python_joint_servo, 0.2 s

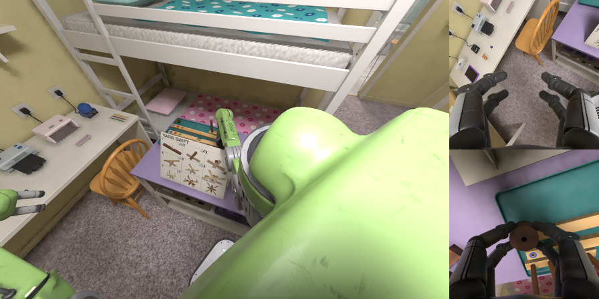R joints 40 23 32 33 34 -107 -11, 486 -539 87, 0 0 -100, 100 9 0, 26, tips 19 -21 146, 18 21 146, -18 22 146, -18 -22 146. L joints 0 -9 89 58 48 -131 97, 601 194 448, 57 0 -82, -54 -75 -38, 56, tips 18 36 146, 18 -36 146, -18 -36 146, -18 36 146. Torso joints 779. Base. Head -50 52. Camera 83 -59 859, 39 -47 -79, -77 -64 0
right.servo_j([0.704, 0.402, 0.562, 0.579, 0.601, -1.872, -0.197])
right.gripper.move(0.026)
right.move_thumb(0.019, -0.021, 0.146)
right.move_index(0.018, 0.021, 0.146)
right.move_middle(-0.018, 0.022, 0.146)
right.move_ring(-0.018, -0.022, 0.146)
left.servo_j([-0.008, -0.150, 1.560, 1.020, 0.831, -2.293, 1.690])
left.gripper.move(0.056)
left.move_thumb(0.018, 0.036, 0.146)
left.move_index(0.018, -0.036, 0.146)
left.move_middle(-0.018, -0.036, 0.146)
left.move_ring(-0.018, 0.036, 0.146)
torso.move(0.779)
base.move(0.000, 0.000, 0.000)
head.move(-0.876, 0.908)

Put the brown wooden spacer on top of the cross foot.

right.servo_j([0.820, 0.324, 0.625, 0.630, 0.627, -1.926, -0.293])
right.gripper.move(0.011)
right.move_thumb(0.018, -0.013, 0.143)
right.move_index(0.018, 0.008, 0.142)
right.move_middle(-0.018, 0.009, 0.142)
right.move_ring(-0.018, -0.008, 0.142)
